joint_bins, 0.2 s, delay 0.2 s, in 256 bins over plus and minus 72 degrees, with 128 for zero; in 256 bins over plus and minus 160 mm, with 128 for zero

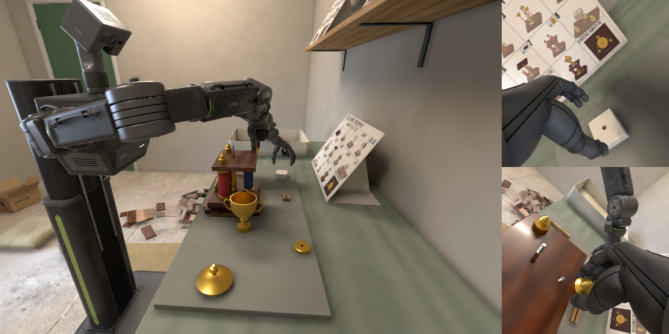R joints 105 26 -97 83 123 -59 -35, 533 8 216, 1 0 -100, 7 100 0, 18, tips 12 22 105, 20 52 106, 4 53 105, -9 35 47, -18 35 43. L joints 105 44 -124 82 86 -34 37, 646 239 82, -1 -8 -100, -99 16 0, 63, tips 12 -1 105, 20 -77 105, 5 -77 106, -8 -34 56, -18 -33 50. Torso joints 672. Base. Camera 567 -709 440, -6 93 -37, 100 6 0

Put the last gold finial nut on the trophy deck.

128 128 128 128 128 128 128 10 128 124 129 129 130 128 129 130 129 128 128 128 128 128 128 128 128 128 128 128 128 128 200 128 128 128 128 128 128 128 128 128 128 128 128 128 128 128 128 128 128 128
